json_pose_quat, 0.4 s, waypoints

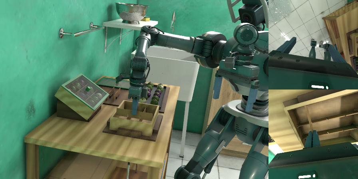R 510 -205 841, 0 0 -100, -76 -65 0, 2. L 476 223 1030, 0 0 -100, 0 -100 0, 110. Base. Camera 1286 724 1318, -61 -74 -30, -79 61 9
{"right": {"position": [0.510, -0.205, 0.841], "rotation": [0.001, 0.909, -0.416, 0.000], "gripper": 0.002}, "left": {"position": [0.476, 0.223, 1.030], "rotation": [0.000, 1.000, 0.000, 0.000], "gripper": 0.110}, "base": [0.000, 0.000, 0.000]}

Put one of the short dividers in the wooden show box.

{"right": {"position": [0.510, -0.205, 0.830], "gripper": 0.000}}
